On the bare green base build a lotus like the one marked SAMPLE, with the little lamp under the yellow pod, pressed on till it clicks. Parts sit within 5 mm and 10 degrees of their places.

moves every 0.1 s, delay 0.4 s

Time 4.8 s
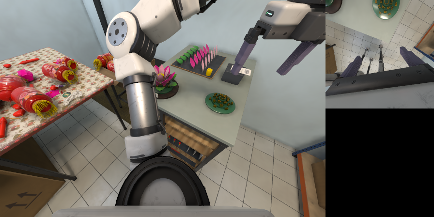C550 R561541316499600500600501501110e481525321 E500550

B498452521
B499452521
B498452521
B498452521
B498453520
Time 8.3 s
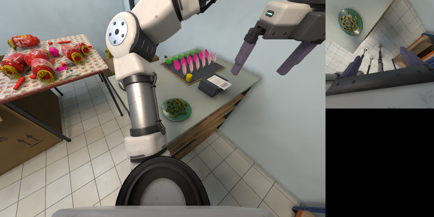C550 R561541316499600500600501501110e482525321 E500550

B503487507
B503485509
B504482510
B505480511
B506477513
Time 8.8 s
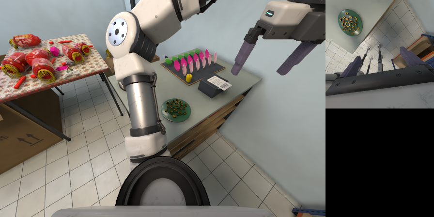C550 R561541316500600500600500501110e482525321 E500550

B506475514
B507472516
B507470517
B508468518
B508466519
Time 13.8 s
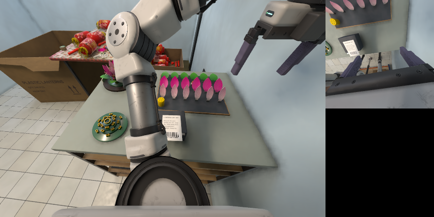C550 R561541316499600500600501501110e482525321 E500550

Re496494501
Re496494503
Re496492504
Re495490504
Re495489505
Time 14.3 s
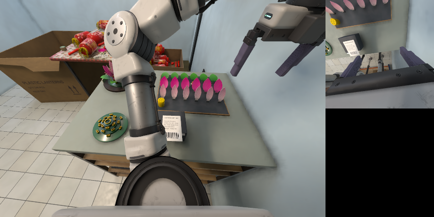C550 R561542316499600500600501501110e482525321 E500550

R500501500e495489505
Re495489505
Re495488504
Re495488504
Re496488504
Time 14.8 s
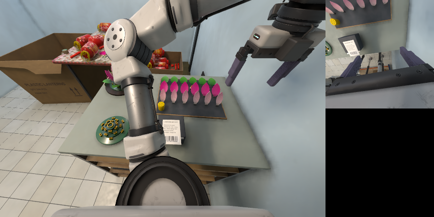C550 R561551316499600500600501501110e480530323 E500550

Re496488505
R500499500e496488504
Re497490503
Re498493503
Re498494502
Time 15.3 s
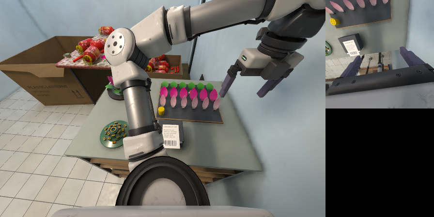C550 R561561316499600500600501501110e477534325 E500550

R500499500
hold
hold
hold
R499493506
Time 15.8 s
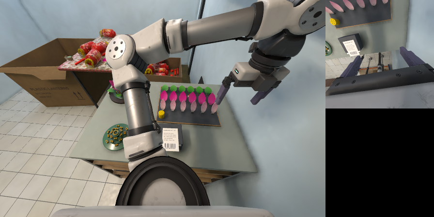C550 R561569316500600500600500501110e476537326 E500550

R497488515
R495487529500501500500
R493492542
R491504554500502500500
R489517561500502500460
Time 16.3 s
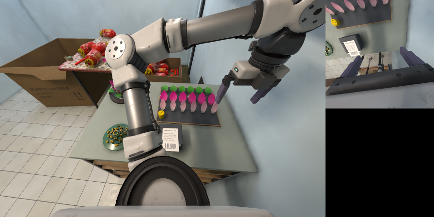C550 R561567317499600500600501501110e476537326 E500550

R489531564500502499460e491520507
R490541564501502499460e489511502
R489548564e493515504
R489551565501502500460e499524508
R489552565501502499460
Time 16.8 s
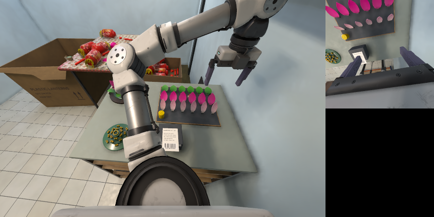C550 R557567339499600499600501499110e474542329 E500550

R490552564501502499460
R490552559502502500461
R492552552501502500500
R494552540
R497550526
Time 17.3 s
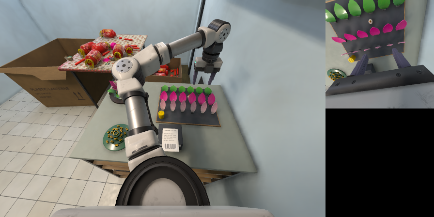C550 R550594374500600499600500495064e472554332 E500550

R499544513
R501536504
R501523501
R501512500
hold
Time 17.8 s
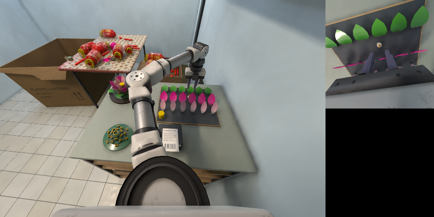C550 R546621395500600499600500493031e477568336 E500550

hold
R500500500
hold
R500501500
R499505498501501500500
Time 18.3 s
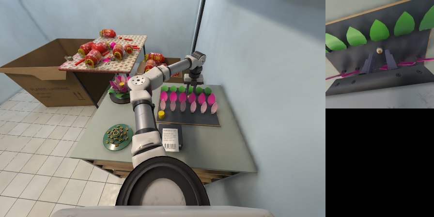C550 R546629395500600500600500493031e477573337 E500550

R498511496501501501500
R499519496
R500523498
R500520500
R499512500
R500504500
hold
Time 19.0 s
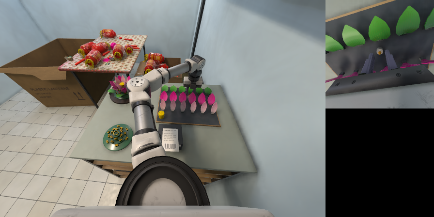C550 R546635394499600500600501492031e476575337 E500550

hold
R500500500500500500469
hold
hold
hold
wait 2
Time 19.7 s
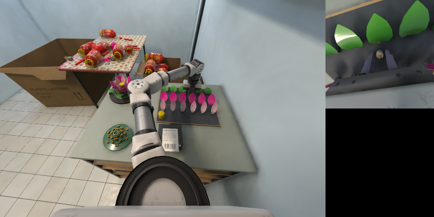C550 R545639394499600500600501492031e476578337 E500550

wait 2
R500493500
R500484500
R500468500
R498455499
R492449495
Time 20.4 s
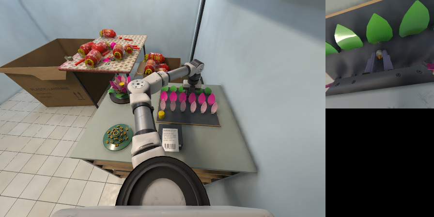C550 R545639394499600500600501492018e476578337 E500550

R485453489
R472468481
R460484473
R450495467
R446499463
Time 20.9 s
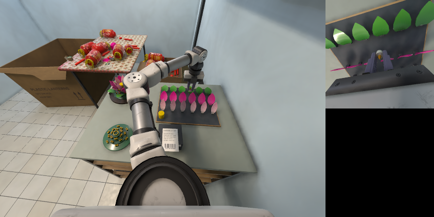C550 R543620393499600501600501492018e475569336 E500550

R444501461e445505465
R444502461e448506461
R444501462e451506457
R445501462
R445501462
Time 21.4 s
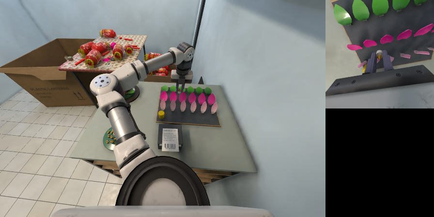C550 R521613377500600501600501492018e452564325 E500550

R444501462
R444501462
R444501462
R445501462e474504435
R445501462e480491430
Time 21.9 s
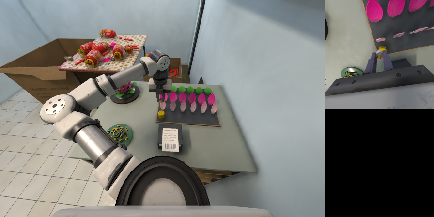C550 R493613358500600501600500492018e427567302 E500550

R445501462e486492430
R445501463
R448506465
R451513468
R461523473
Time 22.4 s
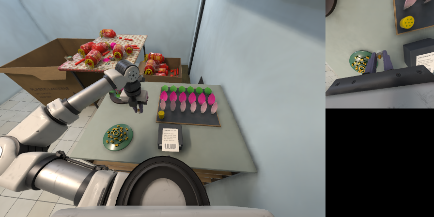C550 R465613338500600501600500492018e413568269 E500550

R471529480
R483524489
R491514495
R497505498
R499502499
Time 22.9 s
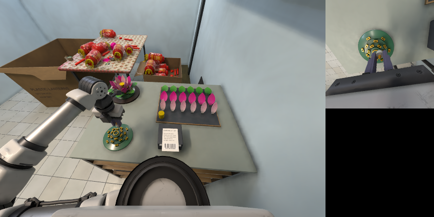C550 R441620321500600500600500492018e411574239 E500550

hold
hold
hold
R500502500
R499504499
R499506498
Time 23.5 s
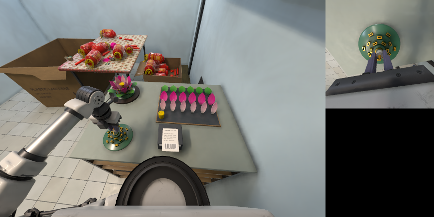C550 R438625319500600500600500492018e412578233 E500550

R499506498
R499505499
R499505499
R499504499
R500503499
R500503500
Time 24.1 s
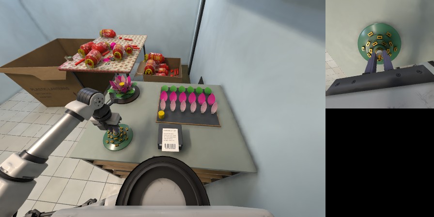C550 R438628318500600500600500492018e412579232 E500550

R500503500
R500504500
R500505500
hold
hold
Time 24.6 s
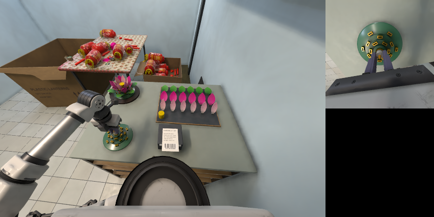C550 R437630318500600500600500492018e412580232 E500550

R500500500
hold
R500500500500500500510
hold
hold
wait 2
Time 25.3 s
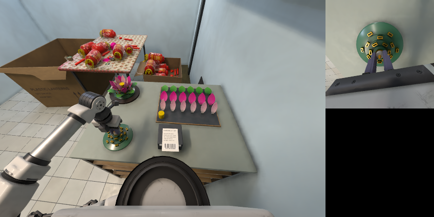C550 R437631318500600500600500492018e412581231 E500550

hold
R500492500
R501484500
R505479502
R511479506
R524486514
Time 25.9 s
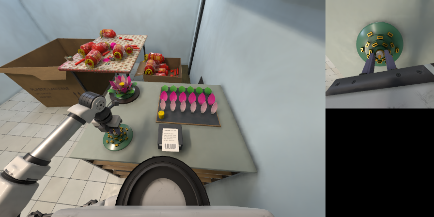C550 R437631318500600500600500492028e412581231 E500550

R538495521500500500520
R551500528
R558500532500500499500
R561500534
R562500534
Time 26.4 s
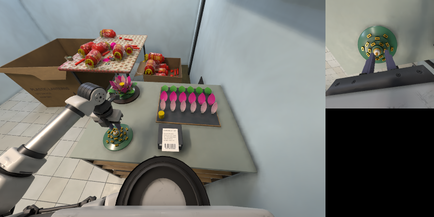C550 R442622321500600500600500492028e411576237 E500550

R562500534
R560500533
R552504529
R542507523
R527510515
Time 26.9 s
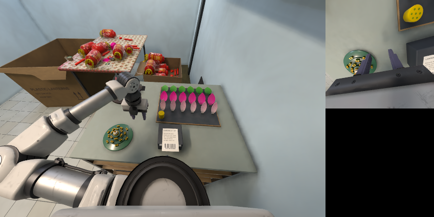C550 R471622337500600500600500492048e412572268 E500550

R514511508500500500500
R504508503
hold
hold
hold
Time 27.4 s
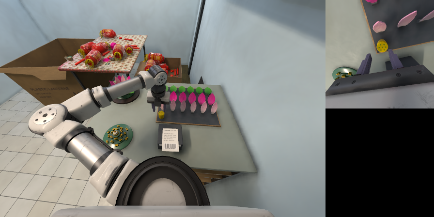C550 R495625350500600500600500492048e423570296 E500550

R502505501
R504510501
R503517501
R501520500e501515502
R500517500e498513499
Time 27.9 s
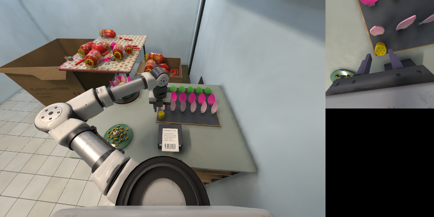C550 R496627351500600500600500492048e424571297 E500550

R500510500
R499504500
hold
hold
R500500500500500500460
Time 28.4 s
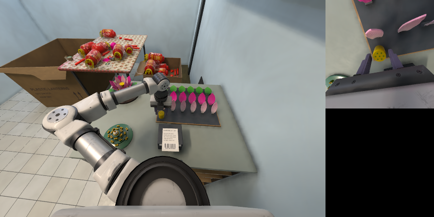C550 R497634352500600500600500492048e424576298 E500550

R500500500500500500460
R500500500500500500460
hold
hold
R500500500500500500465
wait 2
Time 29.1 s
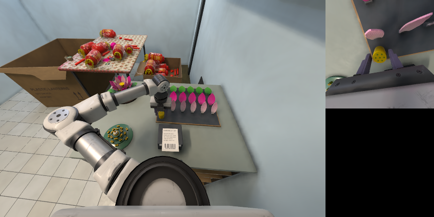C550 R497636352500600500600500492043e424576298 E500550

R500493500
R497485498
R489471494
R478461488
R465461481
R454470474
R447484470
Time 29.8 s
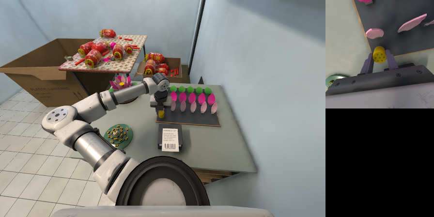C550 R496633351500600500600500492034e424575297 E500550

R444494469
R442500469
R442500469
R444500469
R447500471
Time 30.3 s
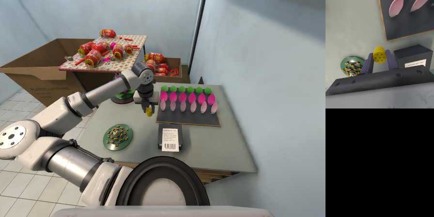C550 R481617342500600501600500492034e415569277 E500550

R454501475
R463502480
R475508486
R485515492
R493516497
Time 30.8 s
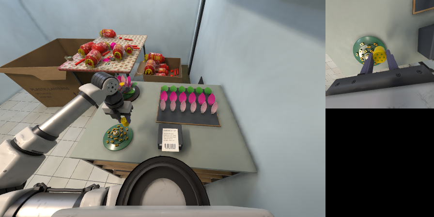C550 R449617325501600500600499492034e410573244 E500550

R498512499
R500506500
hold
hold
hold
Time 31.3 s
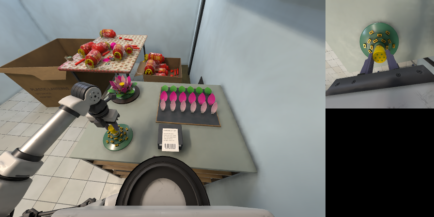C550 R437622318501600499600499492034e412578233 E500550

R500501500
R500503500
R500504500
R500505500
R499504500
R500504500
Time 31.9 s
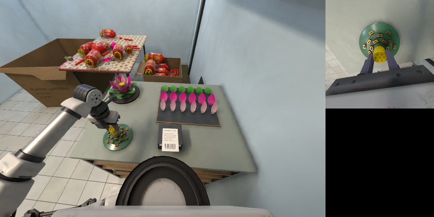C550 R437623318500600499600500492034e412578232 E500550

R500503500
R500503500
R500503500
R500504500
R500500500
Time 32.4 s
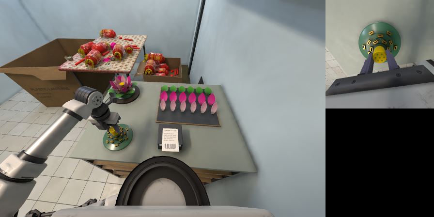C550 R437626318500600499600500492034e412580232 E500550

hold
hold
hold
hold
hold
hold
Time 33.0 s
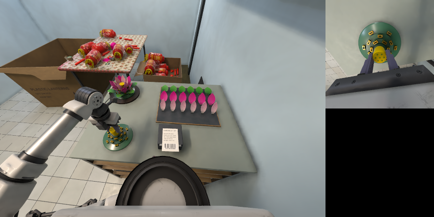C550 R437626318500600499600500492034e412580232 E500550

R500499500
hold
R500499500
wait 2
R500501500
R500502500
R501503500
R500504500
R500505500
R500500500
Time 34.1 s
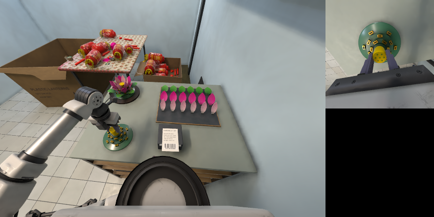C550 R437626318500600499600500492034e412580232 E500550

hold
hold
hold
hold
hold
